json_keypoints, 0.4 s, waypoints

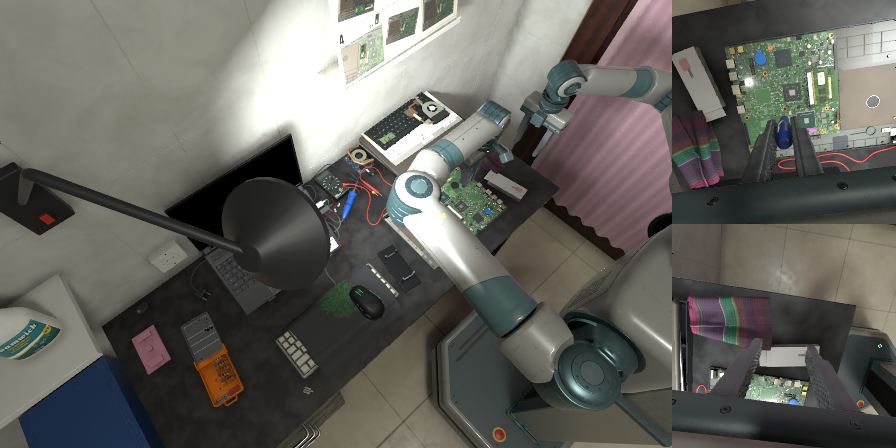R 497 -349 148, 0 0 -100, -100 1 0, 61. L 547 -137 121, 0 0 -100, 3 100 0, 19. Base. Camera 252 577 1131, 39 -27 -88, -65 -76 -5
{"right": {"points": [497.5, -349.0, 267.8, 537.6, -348.9, 147.8, 457.1, -348.1, 147.9]}, "left": {"points": [547.7, -136.9, 241.0, 547.7, -117.2, 121.0, 546.5, -156.3, 120.9]}, "base": [0.0, 0.0, 0.000]}

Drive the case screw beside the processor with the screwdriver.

{"right": {"points": [497.5, -349.1, 267.4, 537.7, -349.0, 147.4, 457.1, -348.3, 147.5]}, "left": {"points": [550.2, -138.8, 240.8, 541.5, -133.0, 120.9, 558.0, -144.2, 120.8]}}
